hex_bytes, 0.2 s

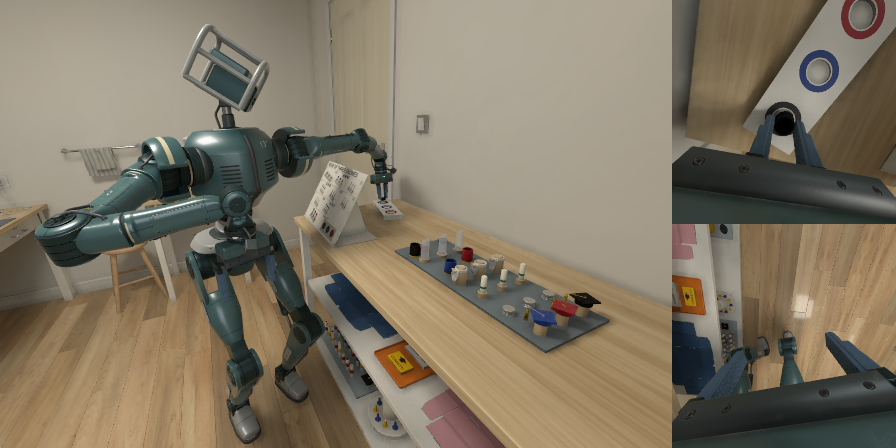R -223 376 624, 0 100 0, -73 0 -69, 110. L 228 426 1550, 6 99 -13, -89 -1 -46, 27. Base. Camera 484, -2 34 94, 100 5 0

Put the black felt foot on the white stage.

8008008008008008000007F9803858800800800C22800800800
